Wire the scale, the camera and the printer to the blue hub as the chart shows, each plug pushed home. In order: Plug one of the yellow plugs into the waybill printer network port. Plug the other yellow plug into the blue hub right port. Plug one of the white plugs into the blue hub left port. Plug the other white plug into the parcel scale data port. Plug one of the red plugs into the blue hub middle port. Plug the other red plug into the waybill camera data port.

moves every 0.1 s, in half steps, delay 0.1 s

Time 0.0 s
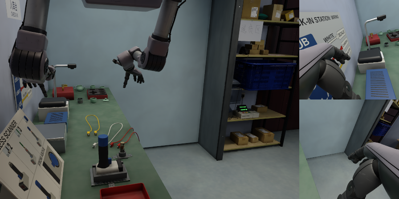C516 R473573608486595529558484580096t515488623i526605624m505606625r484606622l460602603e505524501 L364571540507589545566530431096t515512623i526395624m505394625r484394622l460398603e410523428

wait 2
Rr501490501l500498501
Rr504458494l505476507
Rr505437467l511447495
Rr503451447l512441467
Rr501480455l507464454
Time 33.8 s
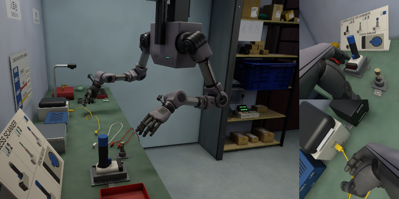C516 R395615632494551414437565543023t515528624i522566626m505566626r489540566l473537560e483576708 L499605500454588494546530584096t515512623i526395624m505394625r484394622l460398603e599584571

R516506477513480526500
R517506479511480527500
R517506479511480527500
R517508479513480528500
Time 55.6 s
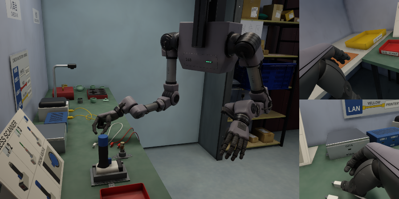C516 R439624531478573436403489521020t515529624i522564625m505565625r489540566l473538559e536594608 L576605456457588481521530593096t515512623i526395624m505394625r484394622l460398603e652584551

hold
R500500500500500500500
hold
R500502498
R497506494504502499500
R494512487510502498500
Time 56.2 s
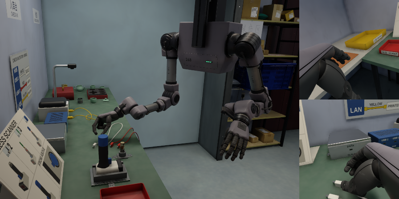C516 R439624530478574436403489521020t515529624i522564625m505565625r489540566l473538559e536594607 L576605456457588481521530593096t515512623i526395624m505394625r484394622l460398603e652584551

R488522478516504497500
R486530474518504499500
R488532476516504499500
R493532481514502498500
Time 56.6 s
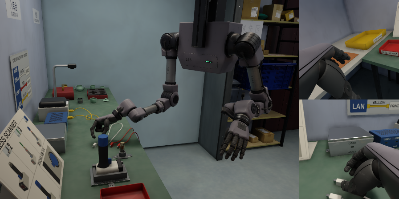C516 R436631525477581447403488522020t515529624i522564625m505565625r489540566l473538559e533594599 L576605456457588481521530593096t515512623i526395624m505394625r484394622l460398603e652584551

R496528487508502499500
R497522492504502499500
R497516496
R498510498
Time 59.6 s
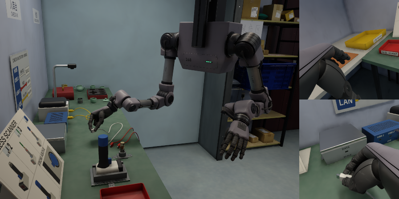C516 R432619530483574435406508533005t515536624i521556626m505556625r488542556l472540551e527594604 L576605456457588481521530593096t515512623i526395624m505394625r484394622l460398603e652584551

hold
R500500502500502498500
R497500507497504494500
R492496513492506491500
R486494525487510484500
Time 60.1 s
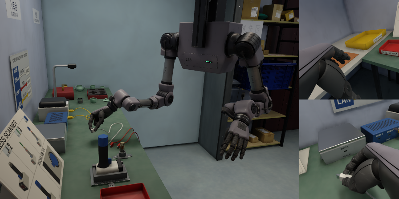C516 R431618532484573433407512535005t515536624i521556626m505556625r488543556l472540550e525594606 L576605456457588481521530593096t515512623i526395624m505394625r484394622l460398603e652584551

R482494536484514476500
R480494540481516473500
R480494538481518473500t504531485i498481491m500486492
R480494538481518473500t504527488i499483493m500488494
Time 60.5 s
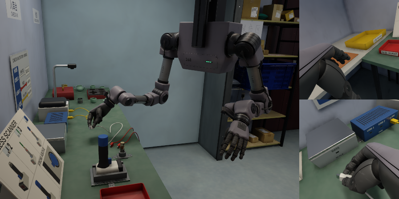C516 R427617539489565425417535543005t515536624i521556626m505556625r488543556l472540550e516592616 L576605456457588481521530593096t515512623i526395624m505394625r484394622l460398603e652584550

R482496537483516472500
R480496540481516473500
R480498540481516473500t504531485i498481491m500486492
R480500540481516473500t504530486m500487493
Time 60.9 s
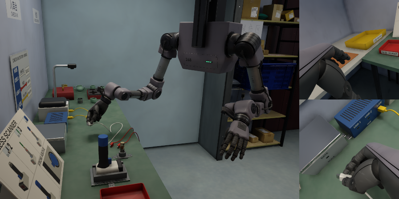C516 R423616548491556418432557546005t515536624i521556626m505556625r488543556l472540550e506587630 L576605456457588481521530593096t515512623i526395624m505394625r484394622l460398603e652584550

R482500537482518475500t504531485
R482502537481518473500t504527488i499483493m500488494
R482504537481516473500
R480506540483516472500t505531485i498481491m500486492
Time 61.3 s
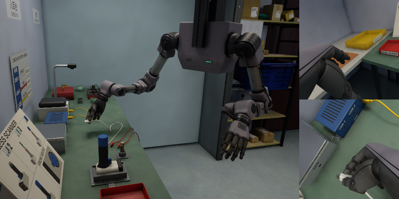C516 R419616556490545411452576544005t515536624i521556626m505556625r488543556l472540550e497577644 L576605456457588481521530593096t515512623i526395624m505394625r484394622l460398603e652584550

R482506539481516473500t504530486m500487493
R482508537482516475500t505531485
R482510539482516475500t505534482i498479490m500485491
R482510539481516473500t505531486i498481492m500486493
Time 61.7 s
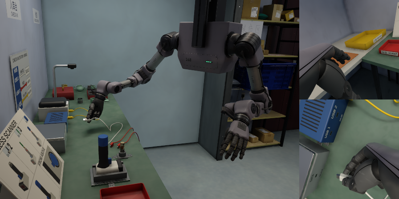C516 R415617564486534407474589537005t515536624i521556626m505556625r488543556l472540550e489566654 L576605456457588481521530593096t515512623i526395624m505394625r484394622l460398603e652584550

R482510537481516473500t505534483i498479490m500485492
R482512537481516473500t506537480i498477489m500483491
R482516537483516472500t506535482i498478489m500484491
R478520536483516472500t505531485i498480491m500486493r500501500
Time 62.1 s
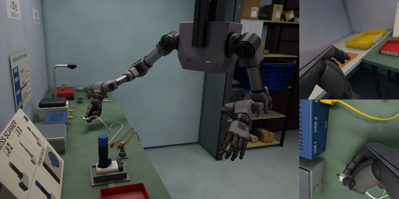C516 R411620572480524405497597525005t515536624i521556626m505556625r488543556l472540550e484557659 L576605456457588481521530593096t515512623i526395624m505394625r484394622l460398603e652584550

R473526533484516474500t504527488i499483492m500488494
R465530522487514480500
R465530508492508487500
R475524498t505529487i498482492
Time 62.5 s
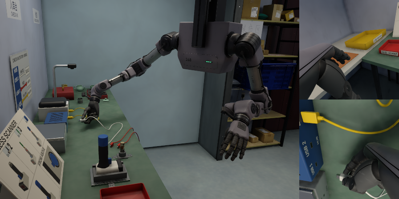C516 R404626577474518405513598515005t515536624i521556626m505556625r488544556l472540550e481559654 L576605456457588481521530593096t515512623i526395624m505394625r484394622l460398603e652584551

R485516496500500498500t505532484i498480491m500486492
R493506497t505531485
Rt504527488i499482492m500488494
R500500500500502500500
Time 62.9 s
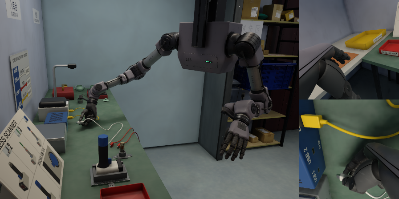C516 R402627576474518405514598514005t515536624i521556626m505556625r488544556l472540550e481562651 L576605456457588481521530593096t515512623i526395624m505394625r484394622l460398603e652584551

hold
hold
R488502498498498500500
R475506494
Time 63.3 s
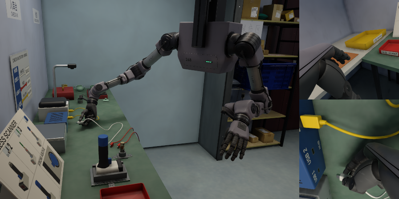C516 R401628576474517405514598513005t515536624i521556626m505556625r488544556l472540550e480562650 L576605456457588481521530593096t515512623i526395624m505394625r484394622l460398603e652584551

R462510490496498501500
R458512489496498501500
R462506490
R472502492500500500500t504529487i498481492
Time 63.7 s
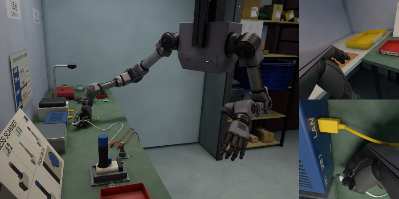C516 R393630574475514404514598511005t515536624i521556626m505556625r488544556l472540550e476565639 L576605456457588481521530593096t515512623i526395624m505394625r484394622l460398603e652584551

R483502495t504527488i499482492
R489502496
R491500497
R491498497
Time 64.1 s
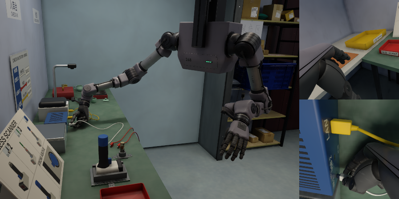C516 R390630573475514404514598511005t515536624i521556626m505556625r488544556l472540550e474566634 L576605456457588481521530593096t515512623i526395624m505394625r484394622l460398603e652584551

R491496497
R489494494t505531486i498480491m500487493
Rt506534483i498478490m500485492
Rt506537480i498476489m500483491
